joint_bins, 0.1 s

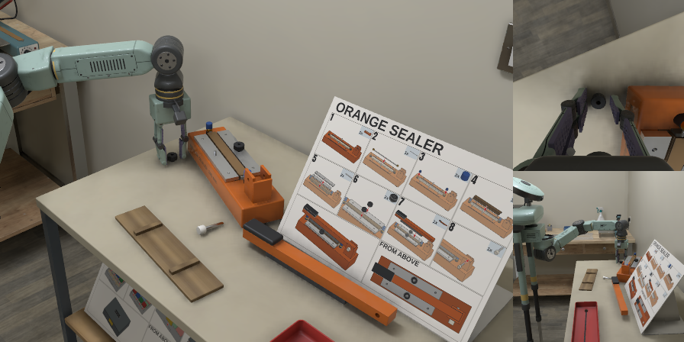R joints -54 107 82 95 72 96 69, 738 33 863, 0 0 -100, 92 -39 0, 38. Torso joints 531. Base. Camera -86 -970 1630, 63 56 -53, 68 -73 3

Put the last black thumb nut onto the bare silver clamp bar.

128 128 128 128 128 128 128 36 128 128 128 128
